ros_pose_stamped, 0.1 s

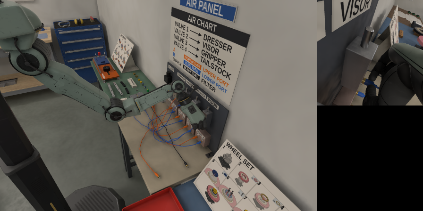R 614 -461 161, 26 -11 -96, -39 -92 0, 1, tips 20 41 128, 24 70 131, 8 54 75, -14 52 68. Base. Camera -123 -789 889, 61 52 -60, 65 -76 1
pose: {position: {x: 0.6138, y: -0.4608, z: 0.1606}, orientation: {x: 0.970, y: -0.196, z: 0.141, w: 0.029}}
gripper: {position: 0.0014}
thumb: {thumb_x: 0.0198, thumb_y: 0.0414, thumb_z: 0.1278}
index: {index_x: 0.0242, index_y: 0.0696, index_z: 0.1311}
middle: {middle_x: 0.0080, middle_y: 0.0542, middle_z: 0.0754}
ring: {ring_x: -0.0139, ring_y: 0.0517, ring_z: 0.0678}
base: {forward: 0.0000, left: 0.0000, turn_left: 0.000}

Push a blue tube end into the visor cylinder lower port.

pose: {position: {x: 0.6137, y: -0.4608, z: 0.1605}, orientation: {x: 0.970, y: -0.196, z: 0.140, w: 0.028}}
gripper: {position: 0.0090}
thumb: {thumb_x: 0.0209, thumb_y: 0.0350, thumb_z: 0.1284}
index: {index_x: 0.0237, index_y: 0.0761, index_z: 0.1301}
middle: {middle_x: 0.0080, middle_y: 0.0537, middle_z: 0.0789}
ring: {ring_x: -0.0139, ring_y: 0.0507, ring_z: 0.0708}
base: {forward: -0.0001, left: 0.0000, turn_left: 0.000}
